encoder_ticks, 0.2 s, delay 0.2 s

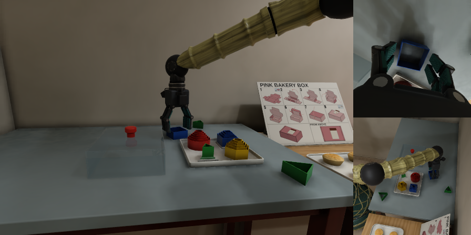R joints 119 28 46 81 -58 -69 34, 878 -197 40, 0 -1 -100, 5 -100 1, 81. Torso joints 523. Camera 234 107 233, 88 -42 -21, -42 -91 1
3407,2362,2568,2967,1390,1266,2430,81,523

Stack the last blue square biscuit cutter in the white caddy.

3402,2361,2565,2968,1388,1274,2431,81,523
